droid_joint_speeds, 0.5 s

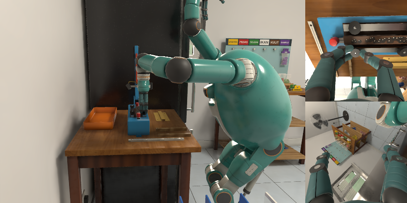R joints 160 -4 41 79 2 115 26, 119 -243 624, -49 -50 -71, 70 26 -66, 126, tips 0 -75 146, 12 74 147, -12 74 147. L joints 104 64 -66 105 -86 94 -20, 498 165 99, -1 1 -100, 9 -100 -1, 14, tips 0 16 145, 12 -14 146, -12 -16 146. Torso joints 393. Base. Camera 386 1253 381, 6 -97 -21, -100 -7 1

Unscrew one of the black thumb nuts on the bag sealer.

[0.00, 0.00, 0.00, 0.00, 0.00, 0.00, 0.00, 0.00, 0.000, 0.000, 0.000, 0.000, 0.000, 0.000, 0.000, 0.000, 0.000, 0.01, 0.01, -0.01, 0.00, 0.01, -0.02, 2.25, 1.00, 0.000, 0.000, 0.000, 0.000, 0.000, 0.000, 0.000, 0.000, 0.000, 0.000, 0.000, 0.000, 0.000]
